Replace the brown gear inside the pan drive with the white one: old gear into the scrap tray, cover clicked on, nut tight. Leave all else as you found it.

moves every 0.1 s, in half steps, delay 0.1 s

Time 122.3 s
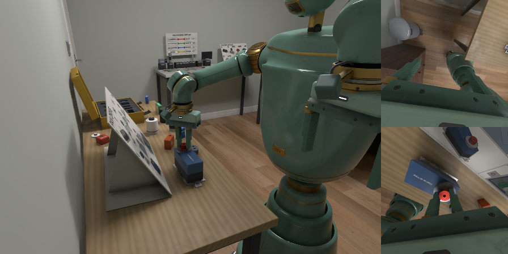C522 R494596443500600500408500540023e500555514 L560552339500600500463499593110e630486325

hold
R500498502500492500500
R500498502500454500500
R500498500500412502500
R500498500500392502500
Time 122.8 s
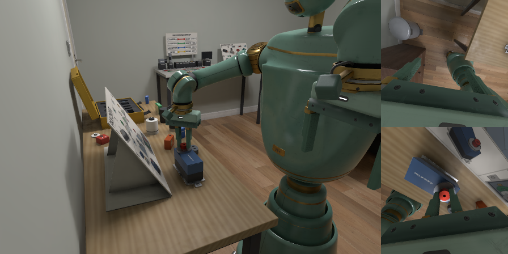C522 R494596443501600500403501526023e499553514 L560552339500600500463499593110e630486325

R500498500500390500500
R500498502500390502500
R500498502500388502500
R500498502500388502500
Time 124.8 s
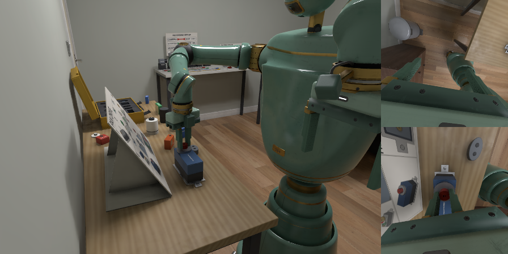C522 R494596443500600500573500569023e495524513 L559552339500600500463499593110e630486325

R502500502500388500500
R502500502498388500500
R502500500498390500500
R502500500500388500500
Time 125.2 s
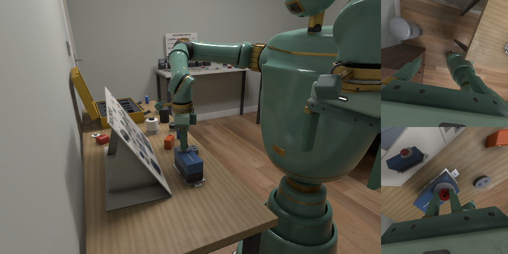C522 R494596443500600500498500600023e495519512 L560552339500600500463499593110e630486325

R502500500498396500500
R502500500498436500500
R502500502500478500500
hold
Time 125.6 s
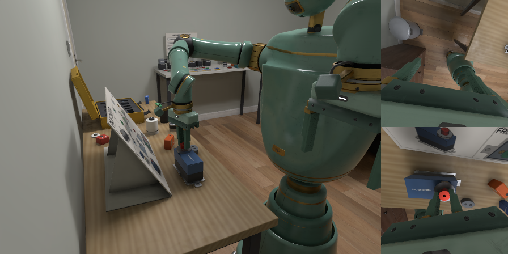C522 R494596443500600500435500576023e495516511 L559552339500600500463499593110e630486325

hold
R502500500500500500512
R502500500500508500500
R500500500500548500500
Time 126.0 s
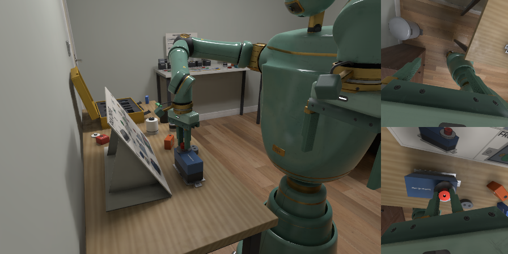C522 R494596443500600501433500575035e495516511 L559552339500600500463499593110e630486325

R498498500498590500500
R500500500500608500500
R500500500500610500500
R500498500500610500500
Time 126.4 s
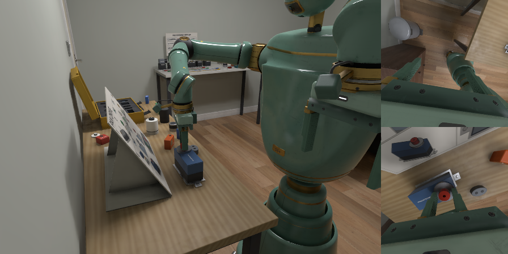C522 R494596443500600500492500600035e495519512 L559552339500600500463499593110e630486325

R500498500500612500500
R502500500500612500500
R500500500500610500500
R500498500500610500500
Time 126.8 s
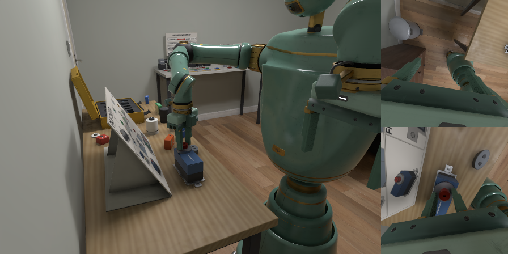C522 R494596443500600500569500572035e495523513 L560552339500600500463499593110e630486325

R500498500500610500500
R502500502500612500500
R500500500500612500500
R500500500500610500500
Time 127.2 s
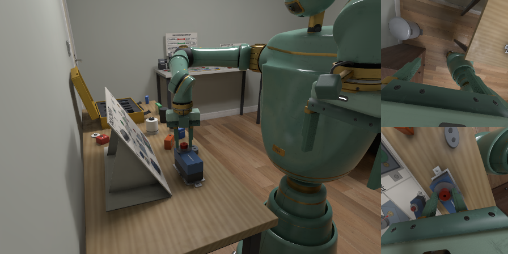C522 R494596443500600500600500497035e495527514 L560552339500600500463499593110e630486325

R500500500500610500500
R502498500500612500500
R502498502500612500500
R500500502500610500500e504532502
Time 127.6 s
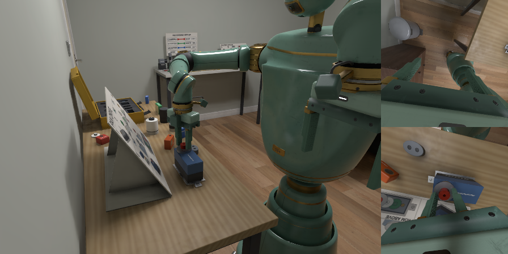C522 R494596443500600500565500424035e495532515 L560552339500600500463499593110e630486325

R500500500500610500500
R500500500500612498500
R502500500500610498500
R502500500500612500500
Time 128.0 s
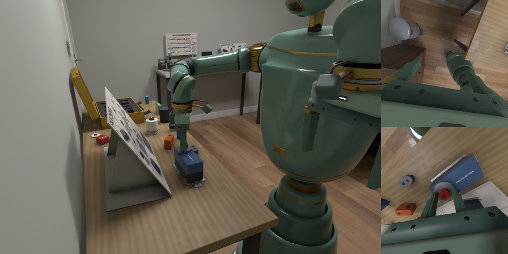C522 R493596443500600500488500401035e496539515 L560552339500600500463499593110e630486325

R500498500502612500500
R500498500500610498500
R500500500500610500500
R500500500500610500500
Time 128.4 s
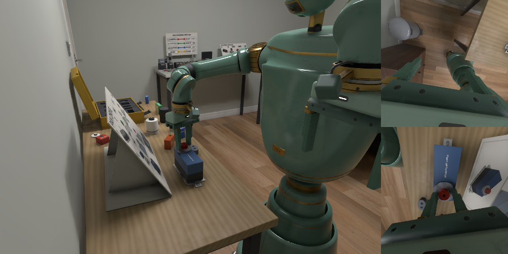C522 R493596443500600500418500443035e497545515 L560552339500600500463499593110e630486325

R502500500500610500500
R502500500500612500500
R500500500500604498500
R500500500500564498500
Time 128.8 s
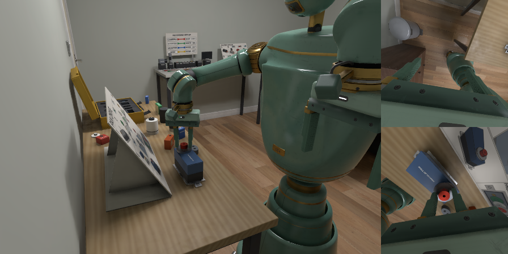C522 R494596443500600500402500522035e499551514 L560552339500600500463499593110e630486325

R500500500500522500500
hold
R502498502
hold
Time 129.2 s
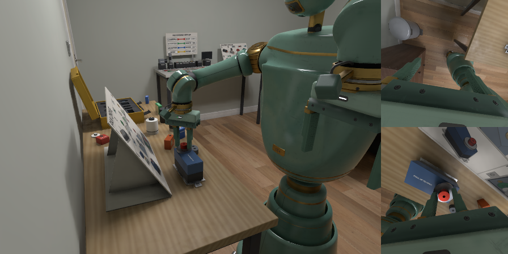C522 R494596443500600500408500540035e499553514 L560552339500600500463499593110e630486325

R500500500500500500465
R500500500
hold
hold
R498500500500492500500
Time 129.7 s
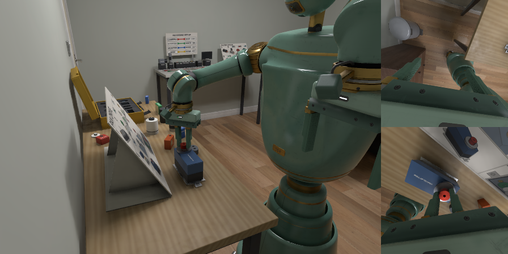C522 R494596443501600500408501540025e499553514 L560552339500600500463499593110e630486325

R498500500500454502500
R498500500500412502500
R498500500500392502500
R498500502500388502500
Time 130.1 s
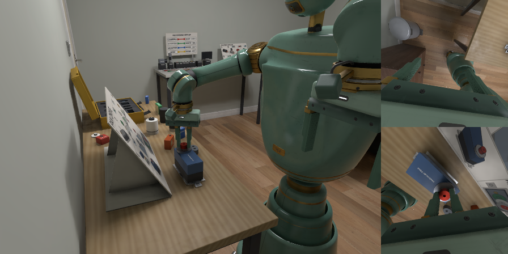C522 R494596443501600500400501508025e499551514 L560552339500600500463499593110e630486325

R498500502500388502500
R498500500500388502500
R498500500500386502500
R498500500500386502500
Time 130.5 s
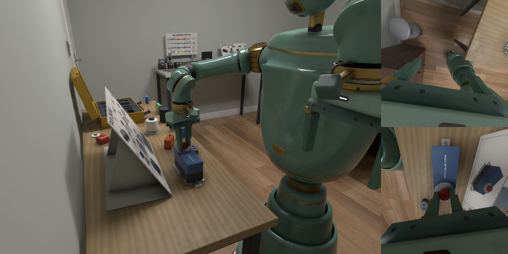C522 R494596443501600500427501432025e497544515 L560552339500600500463499593110e630486325

R498500500498388502500
R498500500498388502500
R498500500498386502500
R498500500498388502500
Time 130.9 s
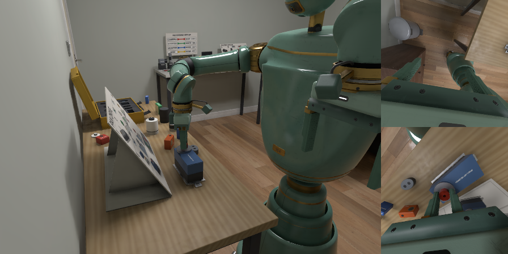C522 R494596443501600501502501400025e496537515 L560552339500600500463500593110e630486325

R498500500498388502500
R500500500498388502500
R500500500498386502500
R500500500498388500500
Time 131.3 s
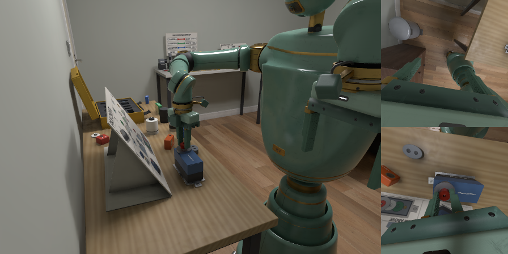C522 R494596443500600501576500434025e495532514 L560552339500600500463500593110e630486325

R500500500498390500500
R500500500498388500500
R500500500500390500500
R500500500500390500500
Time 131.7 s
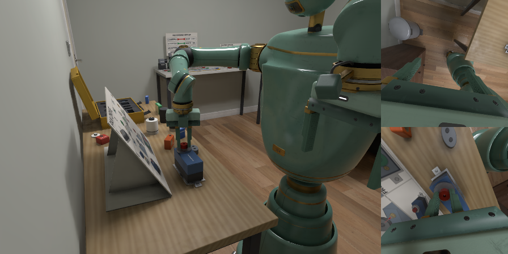C522 R494596443500600500599500513025e495526514 L560552339500600500463499593110e630486325

R500500500500390500500
R500500500500388500500
R502500500498388500500
R502500500498388500500
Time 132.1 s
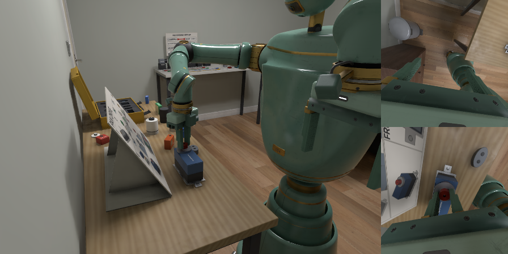C522 R494595443500600500557500582025e495522513 L560552339500600500463499593110e630486325

R502500500500390500500
R502500500500390502500
R502500500498390500500
R502500500498396500500
